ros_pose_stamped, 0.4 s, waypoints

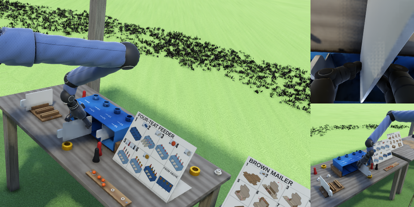R 739 -307 89, 48 -22 -85, 44 90 2, 0, tips 0 -10 174, 15 10 176, -15 9 176. Base. Camera -798 -1081 1093, 88 22 -43, 31 -94 14
pose: {position: {x: 0.7387, y: -0.3065, z: 0.0885}, orientation: {x: 0.220, y: 0.937, z: -0.052, w: 0.267}}
gripper: {position: 0.0000}
thumb: {thumb_x: 0.0000, thumb_y: -0.0104, thumb_z: 0.1736}
index: {index_x: 0.0152, index_y: 0.0100, index_z: 0.1755}
middle: {middle_x: -0.0152, middle_y: 0.0094, middle_z: 0.1762}
base: {forward: 0.0000, left: 0.0000, turn_left: 0.000}

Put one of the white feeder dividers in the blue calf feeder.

pose: {position: {x: 0.7520, y: -0.3120, z: 0.0893}, orientation: {x: 0.221, y: 0.935, z: -0.052, w: 0.272}}
thumb: {thumb_x: 0.0000, thumb_y: 0.0095, thumb_z: 0.1632}
index: {index_x: 0.0152, index_y: -0.0052, index_z: 0.1688}
middle: {middle_x: -0.0152, middle_y: -0.0083, middle_z: 0.1677}
base: {forward: 0.0001, left: 0.0000, turn_left: 0.000}
